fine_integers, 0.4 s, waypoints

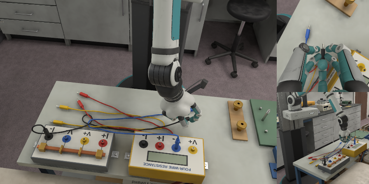R 537 267 56, -20 29 -94, 96 -14 -24, 23, tips 0 -26 146, 25 -8 147, 9 7 145, 12 -17 93, -9 -6 145. Base. Camera 1047 287 739, -63 -22 -75, -34 94 1
53688,26653,5619,-21404,-17846,-499,2311,0,-2622,14618,2497,-816,14675,876,719,14518,1207,-1732,9336,-926,-591,14538,0,0,0

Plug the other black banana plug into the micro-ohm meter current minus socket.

56686,24429,13784,-21172,-22590,-4528,1935,0,-2636,14623,2519,-882,14674,-369,-435,13466,1208,-1739,9310,521,341,13531,-21,0,0
